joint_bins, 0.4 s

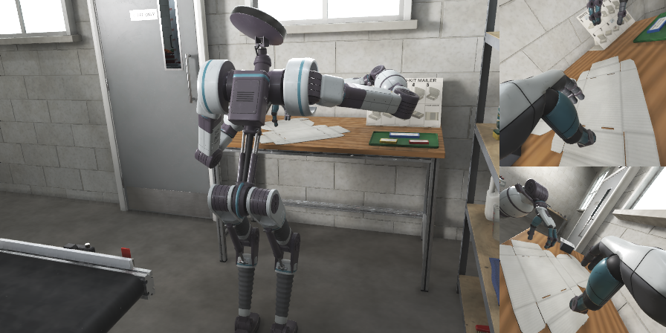R joints 93 52 -56 81 128 -63 -63, 818 -231 1020, 11 46 -88, 22 85 48, 81, tips 22 7 153, 30 108 155, 6 109 154. L joints 55 21 -19 124 32 -91 13, 681 85 924, 11 -13 -99, -90 41 -15, 81, tips 22 -7 153, 30 -108 155, 6 -108 154. Torso joints 413. Base. Camera -1723 -639 1519, 88 34 -33, 34 -94 -5

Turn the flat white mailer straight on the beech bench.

121 128 125 126 131 133 117 105 128 137 128 128 116 128 128 117 128 120 146 150 108 195 164 64 105 128 119 128 128 140 128 128 139 128 128 128 128 128
